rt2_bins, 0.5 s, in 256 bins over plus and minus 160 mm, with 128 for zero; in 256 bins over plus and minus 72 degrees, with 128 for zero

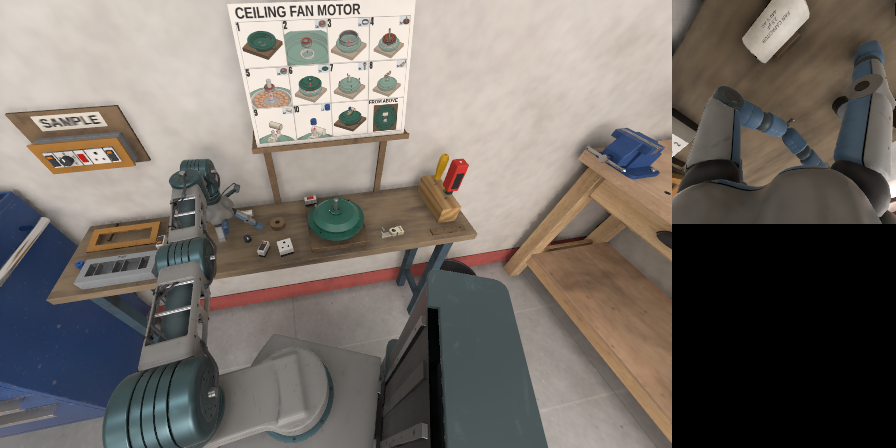R 452 -417 11, 0 0 -100, -44 90 0, 0, tips 0 -9 128, 111 0 149, 0 10 128, -113 0 147. Base. Head -78 48. Camera -43 86 709, 14 -66 -74, -98 -21 0

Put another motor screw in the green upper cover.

0 127 132 144 128 128 142 255 128 128 128 128 128 128 128 128 128 128 128 128 128 128 128 128 128
